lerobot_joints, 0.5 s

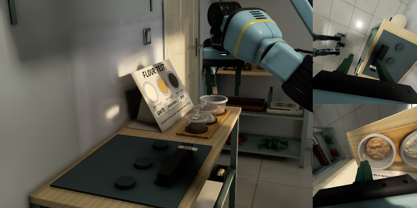R joints 139 52 -96 62 74 -108 15, 586 -553 961, -8 -37 -92, 17 91 -38, 0. L joints 156 35 -87 81 -66 114 142, 517 218 1122, 0 0 -100, 100 0 0, 66. Torso joints 305. Base. Camera 487 1179 1370, 22 -93 -28, -98 -22 -3
{"right_j1.pos": 139.1, "right_j2.pos": 52.4, "right_j3.pos": -95.7, "right_j4.pos": 62.3, "right_j5.pos": 73.6, "right_j6.pos": -107.8, "right_j7.pos": 15.4, "right_grip.pos": 0, "left_j1.pos": 155.8, "left_j2.pos": 34.9, "left_j3.pos": -87.4, "left_j4.pos": 81.1, "left_j5.pos": -65.7, "left_j6.pos": 114.1, "left_j7.pos": 142.1, "left_grip.pos": 60, "t1.pos": 304.7, "forward.pos": 0.0, "left.pos": 0.0, "turn_left.pos": 0.0}

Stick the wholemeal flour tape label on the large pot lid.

{"right_j1.pos": 135.0, "right_j2.pos": 54.8, "right_j3.pos": -91.2, "right_j4.pos": 57.3, "right_j5.pos": 84.3, "right_j6.pos": -102.8, "right_j7.pos": 12.9, "right_grip.pos": 0, "left_j1.pos": 155.4, "left_j2.pos": 35.1, "left_j3.pos": -87.6, "left_j4.pos": 81.4, "left_j5.pos": -65.8, "left_j6.pos": 113.8, "left_j7.pos": 142.1, "left_grip.pos": 60, "t1.pos": 307.9, "forward.pos": 0.1, "left.pos": 0.2, "turn_left.pos": 0.0}
